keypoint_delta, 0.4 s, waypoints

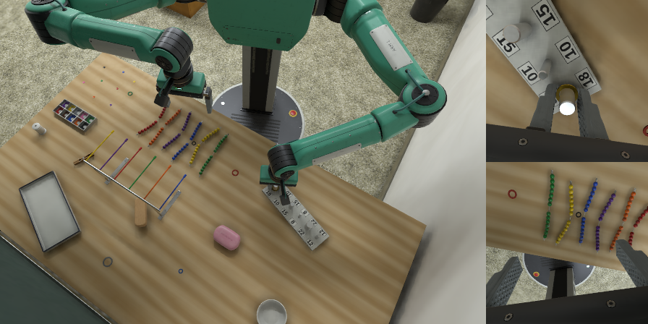R -152 716 493, 0 100 0, -99 0 17, 110. L 108 959 339, 0 100 0, -100 0 8, 25. Base. Camera 1794, 0 91 41, 100 0 0

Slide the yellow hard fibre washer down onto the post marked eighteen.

R501500500 L501512500508499499486500500
